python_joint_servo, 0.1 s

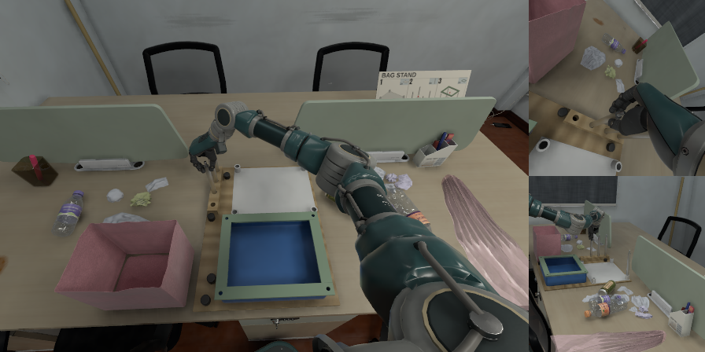R joints 64 28 -64 65 85 -61 -38, 664 -67 927, 1 -1 -100, 45 89 0, 10, tips 15 34 125, 24 58 126, 7 60 126, -10 41 66, -22 40 59. Torso joints 750. Base. Head -24 49. Camera 126 -35 1469, 60 -27 -76, -41 -91 0
arm.servo_j([1.120, 0.496, -1.114, 1.128, 1.490, -1.059, -0.671])
arm.gripper.move(0.010)
arm.move_thumb(0.015, 0.034, 0.125)
arm.move_index(0.024, 0.058, 0.126)
arm.move_middle(0.007, 0.060, 0.126)
arm.move_ring(-0.010, 0.041, 0.066)
arm.move_little(-0.022, 0.040, 0.059)
torso.move(0.750)
base.move(0.000, 0.000, 0.000)
head.move(-0.419, 0.854)

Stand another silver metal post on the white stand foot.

arm.gripper.move(0.000)
arm.move_thumb(0.015, 0.037, 0.124)
arm.move_index(0.024, 0.054, 0.126)
arm.move_middle(0.006, 0.059, 0.125)
arm.move_ring(-0.010, 0.041, 0.065)
arm.move_little(-0.021, 0.040, 0.059)
